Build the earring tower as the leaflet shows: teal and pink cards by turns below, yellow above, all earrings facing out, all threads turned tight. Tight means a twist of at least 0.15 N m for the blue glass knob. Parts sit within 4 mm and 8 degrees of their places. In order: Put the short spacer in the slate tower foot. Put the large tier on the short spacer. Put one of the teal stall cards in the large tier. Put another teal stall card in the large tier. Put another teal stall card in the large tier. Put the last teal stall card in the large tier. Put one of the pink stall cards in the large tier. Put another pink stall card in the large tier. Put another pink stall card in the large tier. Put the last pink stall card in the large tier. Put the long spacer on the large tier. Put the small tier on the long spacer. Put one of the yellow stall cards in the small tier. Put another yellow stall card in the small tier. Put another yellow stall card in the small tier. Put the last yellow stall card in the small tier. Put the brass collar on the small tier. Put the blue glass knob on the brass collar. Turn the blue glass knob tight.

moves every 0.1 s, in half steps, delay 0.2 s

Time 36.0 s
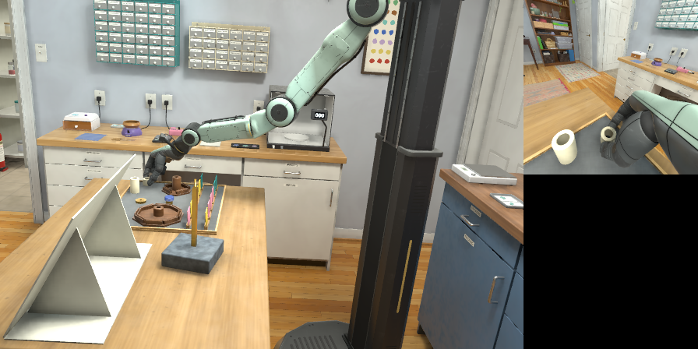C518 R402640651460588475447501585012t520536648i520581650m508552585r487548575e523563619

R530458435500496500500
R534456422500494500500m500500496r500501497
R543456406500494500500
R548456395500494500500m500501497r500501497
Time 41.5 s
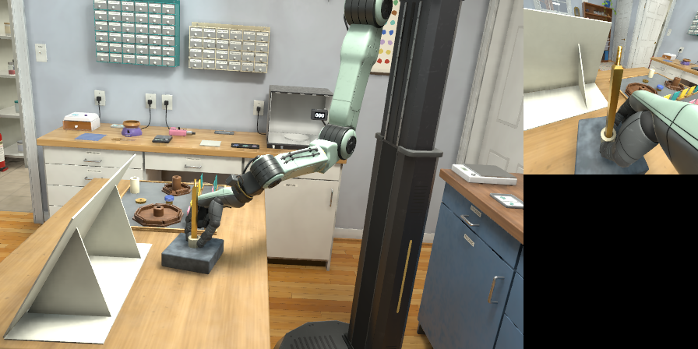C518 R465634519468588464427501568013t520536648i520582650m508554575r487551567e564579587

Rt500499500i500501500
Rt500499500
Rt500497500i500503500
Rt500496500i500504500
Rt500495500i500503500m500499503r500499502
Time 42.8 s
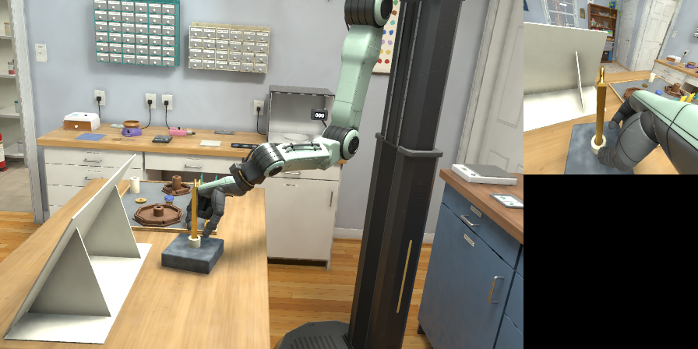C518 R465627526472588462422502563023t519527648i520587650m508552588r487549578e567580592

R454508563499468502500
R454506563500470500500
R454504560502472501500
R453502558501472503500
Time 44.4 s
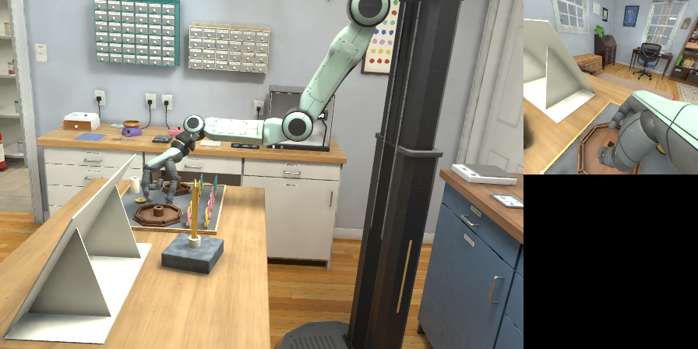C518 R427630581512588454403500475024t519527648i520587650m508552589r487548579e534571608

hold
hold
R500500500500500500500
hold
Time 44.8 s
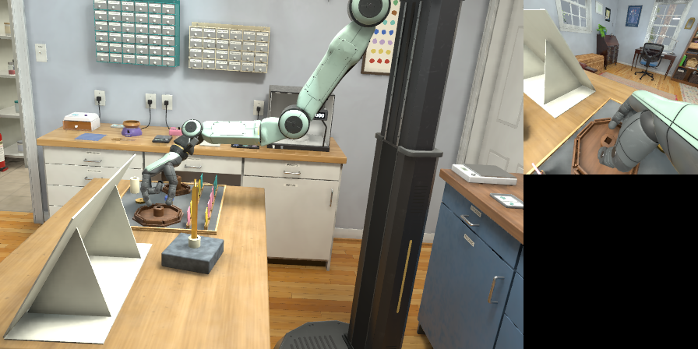C518 R427634582512588455403500474024t519527648i520587650m508552589r487548579e531570609

hold
R497512501
R497526501
R497528501
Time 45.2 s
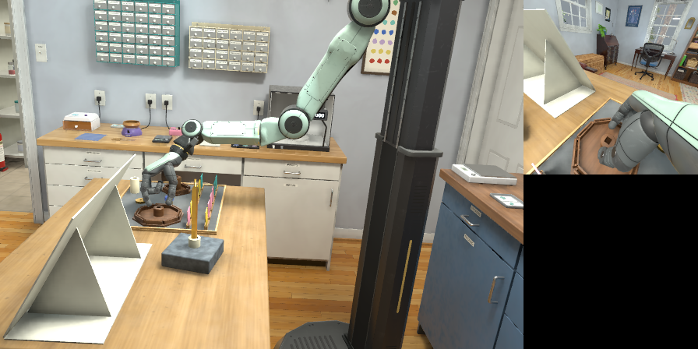C518 R427634582512588455403500474024t519527648i520587650m508552589r487548579e531570609

R499524502501500503500t500501500
R500514500t500504500i500496500
R503504499500500500500
Rt500504500i500496500
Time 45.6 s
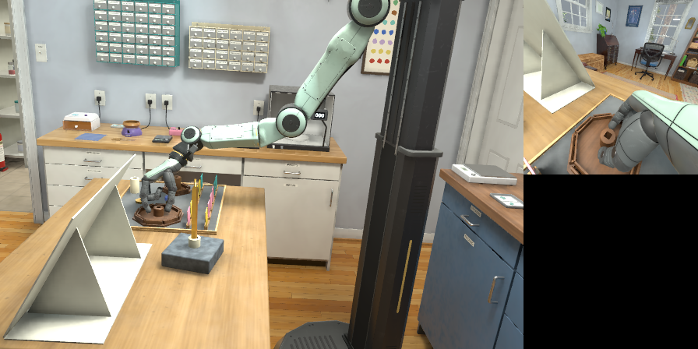C518 R426640582512588455403499474023t519527648i520586650m508552589r487548579e529569610

Rt500503500i500496500
Rt500503500i500496500
Rt500503500i501496500
Rt500503500i501496500
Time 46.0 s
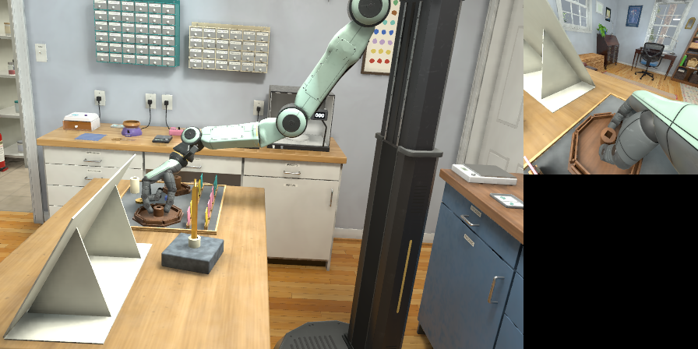C518 R426640582512588455403500474016t520532648i520581650m508552589r487548579e529569610

R500500500t500499500i499500500
Rt500504499i500496499m500500499
Rt501509498i501491498m500500496r500500497
Rt501512497i502488497r500500496
R500496500m500500496
R501478498t501512497i502488497m500500496r500500497
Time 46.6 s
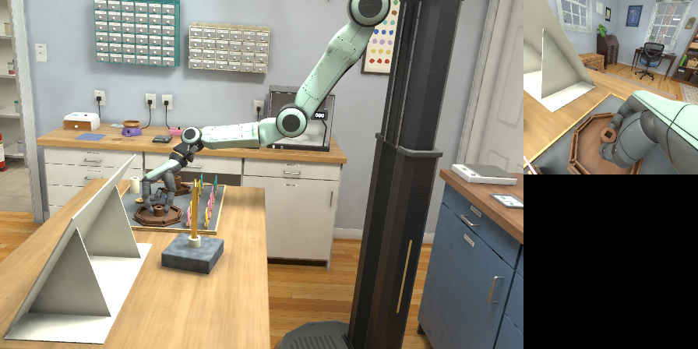C518 R426640582512588455403500474012t520534648i520578650m508553587r487548578e529569610

R503454492498500499500m500500496r500500497
R513428475493502495500m500500496r500500497
R523410453488506492500m500500496r500501497
R533404438487508491500m500500496r500501497
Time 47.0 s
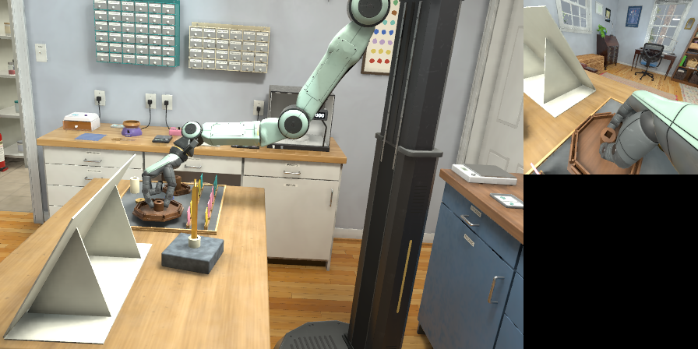C518 R427635581512588454403500474012t520534648i521578650m508553583r487548574e531570609

R538402427486508493500
R542402422487508494500m500501497r500501497
R544404421489508495500
R548410419491508496500
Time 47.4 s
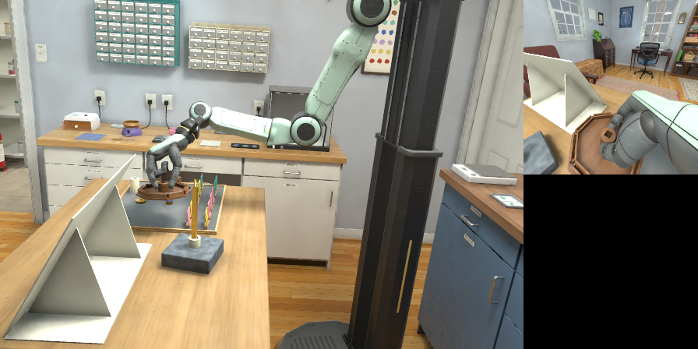C518 R434612566513582445402503481012t520534648i521578650m508553577r487549570e540574605

R552414414495508497500r500502499
R555416409501508498500
R557424406504508501500
R561438404509508504500
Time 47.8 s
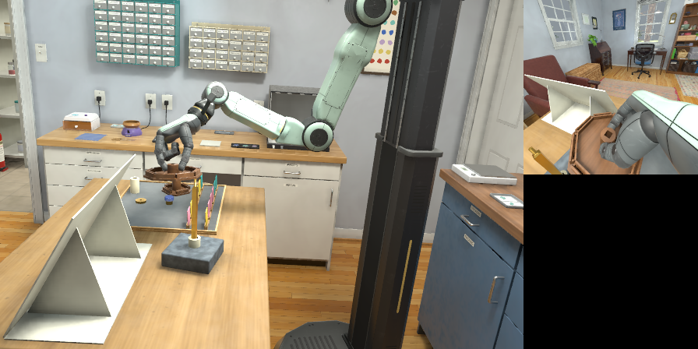C518 R445591548510580441401504488012t520534648i521578650m508554576r487551568e548577600

R560452405514506505500
R555472416514504505500
R544494433514504505500
R528514459511502502500
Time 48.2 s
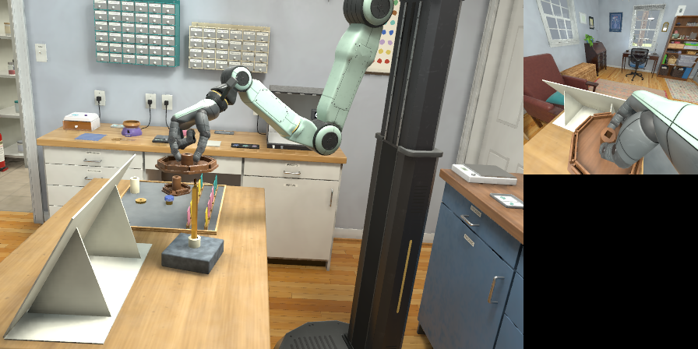C518 R458579527504585448400501495012t520534648i521578650m508554576r487552567e553577593

R511524484
R502518497
hold
hold
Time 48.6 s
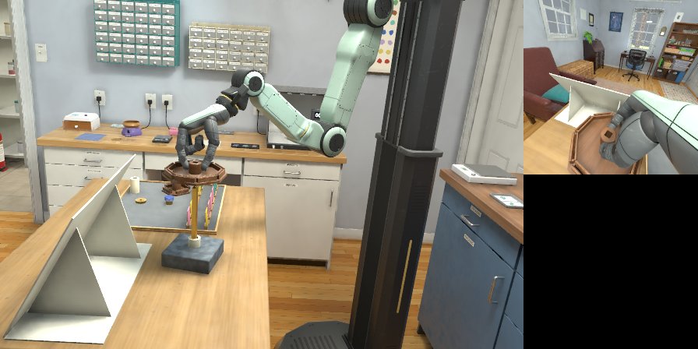C518 R463583519502588453400500497012t520534648i521578650m508554576r487552567e555577590

hold
hold
R502510504
R504522505499500502500
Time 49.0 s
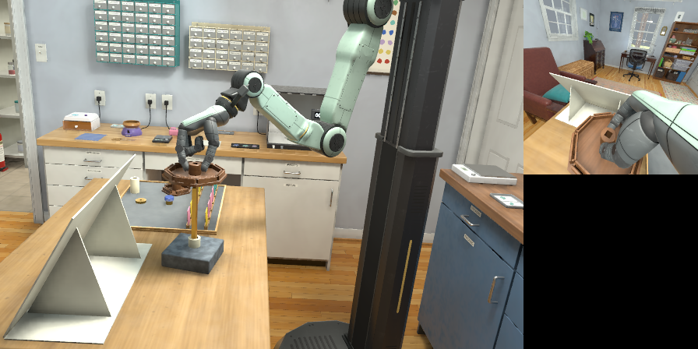C518 R463583519502588453400500496012t520534648i521578650m508554576r487552567e556578590

R502528504
R502528501
R500524500
R500518500
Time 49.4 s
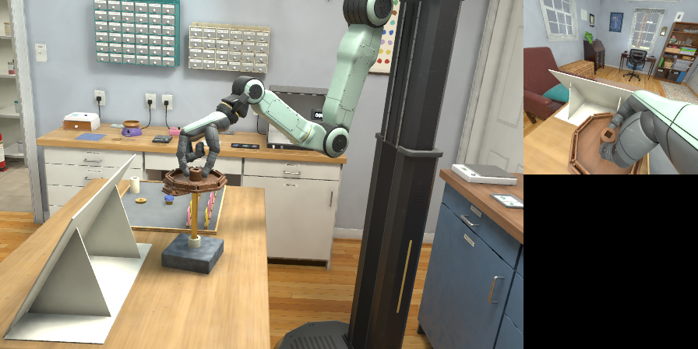C518 R464587520501588453400500496012t520534648i521578650m508554576r487552567e558578592

R500516500
R500514500t502512497
hold
hold
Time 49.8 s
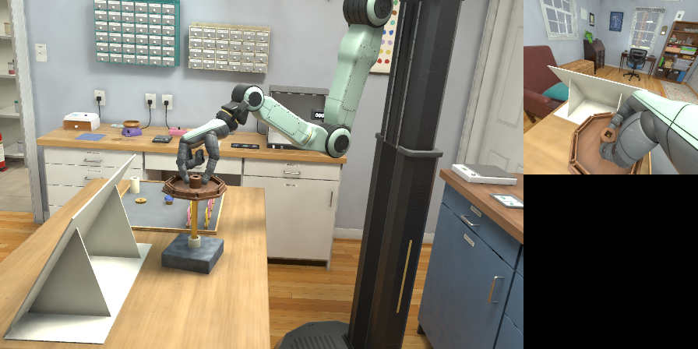C518 R464592520501588453400500496012t520534648i521578650m508554576r487552567e560579593

R500500500
hold
hold
hold
R502518501
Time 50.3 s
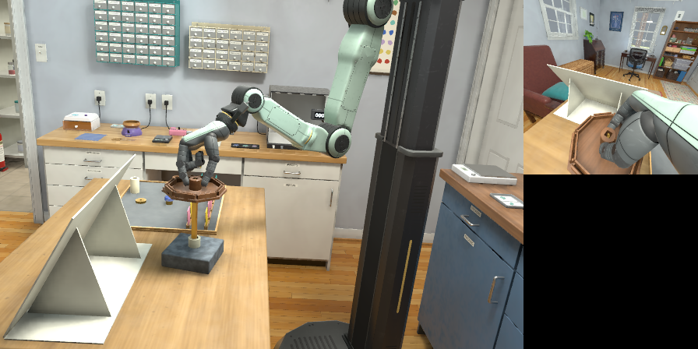C518 R464593520501588453400499496012t520534648i521578650m508554576r487552567e560579593

R502540501
R500560500
R500574500500498500500
R502578501
